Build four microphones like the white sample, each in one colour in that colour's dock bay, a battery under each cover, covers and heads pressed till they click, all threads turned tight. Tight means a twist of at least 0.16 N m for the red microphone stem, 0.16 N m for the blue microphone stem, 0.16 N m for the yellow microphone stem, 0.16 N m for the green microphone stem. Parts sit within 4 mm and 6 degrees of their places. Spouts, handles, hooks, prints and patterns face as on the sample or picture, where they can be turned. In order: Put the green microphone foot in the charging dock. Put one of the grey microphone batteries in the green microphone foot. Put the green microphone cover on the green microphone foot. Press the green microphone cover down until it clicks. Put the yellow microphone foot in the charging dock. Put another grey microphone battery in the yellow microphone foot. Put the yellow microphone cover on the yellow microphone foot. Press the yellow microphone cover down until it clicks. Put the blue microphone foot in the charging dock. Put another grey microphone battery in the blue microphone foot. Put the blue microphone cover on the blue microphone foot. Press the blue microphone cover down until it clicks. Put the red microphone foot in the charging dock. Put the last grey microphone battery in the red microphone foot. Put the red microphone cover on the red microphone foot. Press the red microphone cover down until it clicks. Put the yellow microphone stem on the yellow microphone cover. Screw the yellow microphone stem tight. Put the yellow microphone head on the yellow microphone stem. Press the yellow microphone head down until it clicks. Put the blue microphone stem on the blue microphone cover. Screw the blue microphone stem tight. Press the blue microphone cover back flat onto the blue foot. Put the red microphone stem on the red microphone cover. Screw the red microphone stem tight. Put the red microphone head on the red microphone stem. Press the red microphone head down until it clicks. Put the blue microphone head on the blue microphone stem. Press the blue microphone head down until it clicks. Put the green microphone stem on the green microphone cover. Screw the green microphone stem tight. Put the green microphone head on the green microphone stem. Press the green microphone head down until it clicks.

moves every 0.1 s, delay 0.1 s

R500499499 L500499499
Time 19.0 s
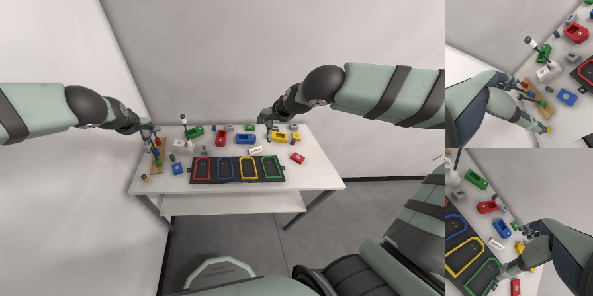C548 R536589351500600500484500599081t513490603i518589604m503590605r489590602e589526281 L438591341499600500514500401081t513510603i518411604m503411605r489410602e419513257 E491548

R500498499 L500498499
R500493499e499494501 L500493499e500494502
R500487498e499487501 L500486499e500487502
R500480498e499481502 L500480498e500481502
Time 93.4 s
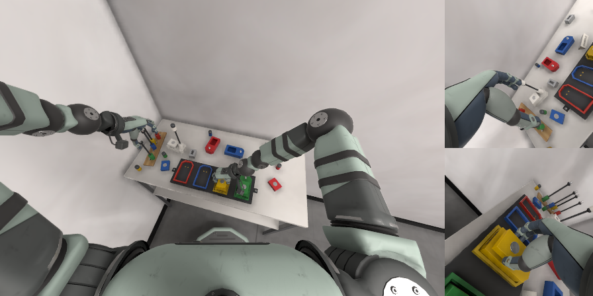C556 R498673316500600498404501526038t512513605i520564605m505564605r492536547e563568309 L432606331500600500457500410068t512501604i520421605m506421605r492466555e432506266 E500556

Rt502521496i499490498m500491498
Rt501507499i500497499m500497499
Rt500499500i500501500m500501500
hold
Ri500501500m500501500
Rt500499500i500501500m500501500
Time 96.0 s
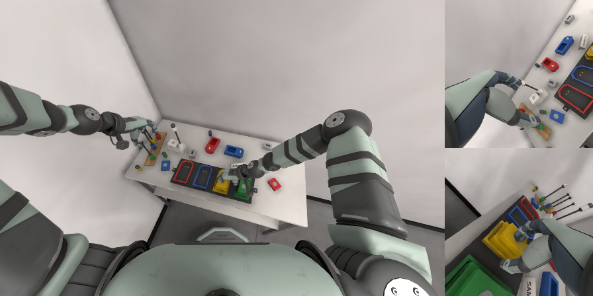C556 R505672314496600500404497526048t512507604i520568604m505567604r492534556e572567308 L432607331500600500457500410068t512501604i520421605m506421605r492466555e432507268 E500556

Ri500505502m501507503
Ri500506502m501508503
R504517498i500507502m501509503
R504517498i500508502m501510503
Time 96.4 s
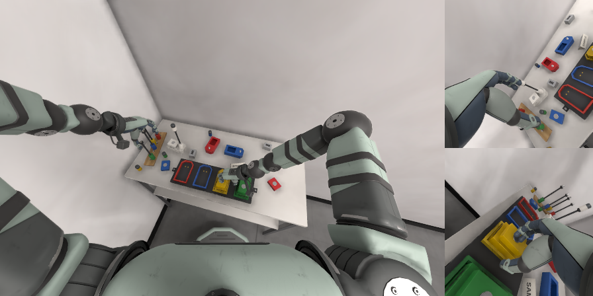C556 R504672315495600500404495526047t512507604i520567605m505567604r492534556e572568308 L432607332500600500457500410068t512501604i520421605m506421605r492466555e431507269 E500556

R504514498t500497500i500512501m501515502
R504510498t500493500i500518500m501520501
R502506498t500491500i500521498m501524500
R500501499i499520497m501522499
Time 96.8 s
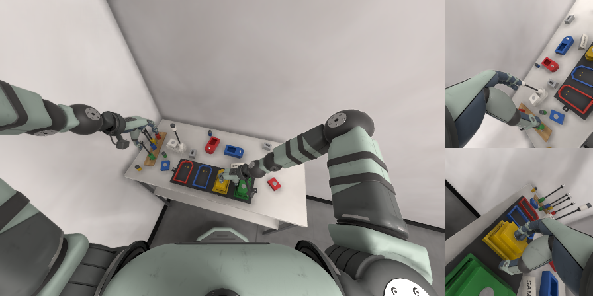C556 R505671314496600500404496526059t512503605i520574607m506575605r492534556e572567308 L432607331500600500457500410068t512501604i520421605m506421605r492466555e431507268 E500556

R499494502499504496500i500508498m500520499
R500487506499509498500i500495501m500514498
R503483518500520499500i500491501m499495500
R507485531500530499500i500493501m499488501e502492498
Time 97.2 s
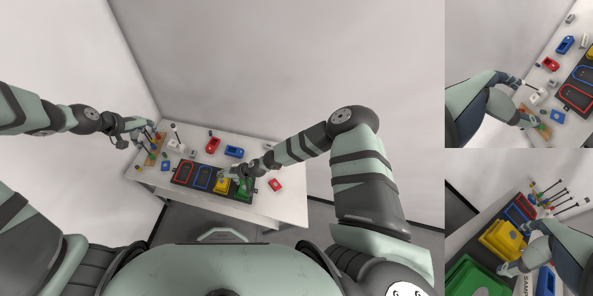C557 R507668315499600499406500535080t512498604i520586605m506595604r492534556e573564306 L432607331500600499457500410068t512501604i520421605m506421605r492466555e432506266 E500556

R510492540500536499500m499487501e498498500
R510497546500538500500e493502502
R509501548500540500500e485506505
R509503547500540500500e481509506
